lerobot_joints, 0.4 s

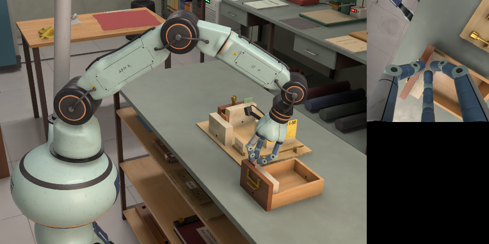R joints 20 42 73 4 79 -33, 485 -169 121, -31 15 -94, 94 22 -27, 11, tips 0 -14 146, 11 7 146, -11 7 146. Torso joints 286. Base. Camera 0 -1343 898, 19 86 -47, 98 -21 0
{"j1.pos": 19.8, "j2.pos": 41.6, "j3.pos": 72.7, "j4.pos": 4.3, "j5.pos": 79.0, "j6.pos": -33.4, "grip.pos": 7, "thumb_x.pos": 0.0, "thumb_y.pos": -14.1, "thumb_z.pos": 145.9, "index_x.pos": 10.8, "index_y.pos": 7.1, "index_z.pos": 145.9, "middle_x.pos": -10.7, "middle_y.pos": 7.1, "middle_z.pos": 145.8, "t1.pos": 286.4, "forward.pos": 0.0, "left.pos": 0.0, "turn_left.pos": 0.0}

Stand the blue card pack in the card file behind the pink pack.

{"j1.pos": 17.5, "j2.pos": 35.5, "j3.pos": 76.8, "j4.pos": 8.2, "j5.pos": 74.7, "j6.pos": -21.2, "grip.pos": 14, "thumb_x.pos": 0.0, "thumb_y.pos": -18.1, "thumb_z.pos": 146.9, "index_x.pos": 15.8, "index_y.pos": 9.1, "index_z.pos": 146.9, "middle_x.pos": -15.5, "middle_y.pos": 9.1, "middle_z.pos": 146.8, "t1.pos": 286.4, "forward.pos": -0.1, "left.pos": -0.1, "turn_left.pos": 0.0}
